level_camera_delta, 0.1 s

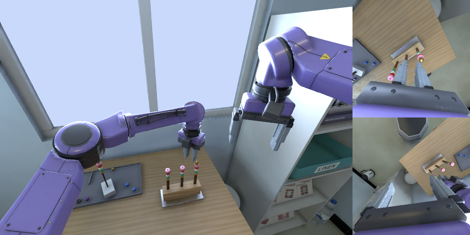R 201 250 301, 0 100 0, -97 0 25, 94. L 59 456 449, 1 100 0, 83 -1 -56, 24. Base. Camera 698, 0 51 86, 100 0 0

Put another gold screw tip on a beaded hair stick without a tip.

R500500500 L458509508500474501500 B500500500
